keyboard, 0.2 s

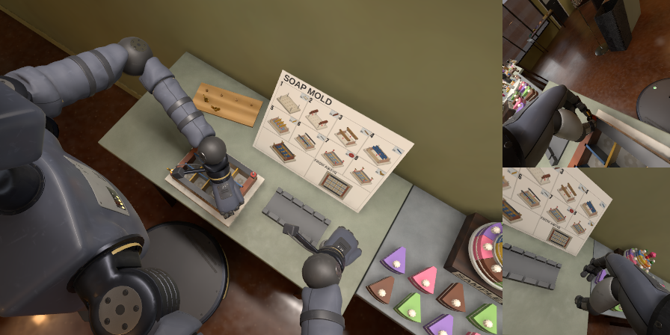R 206 856 131, -1 100 0, 75 1 66, 36, tips 15 21 125, 24 72 126, 6 72 126, -10 40 66, -21 39 59. L -73 963 258, 0 100 1, -35 -1 94, 2, tips 19 -35 124, 15 -61 125, 6 -44 65, -10 -41 58, -22 -40 52. Base. Camera 1054, 1 93 38, 100 -1 0

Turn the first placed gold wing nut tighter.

L> e18 x2 thumb 0 2 1 index 0 -1 0 middle 0 -1 0
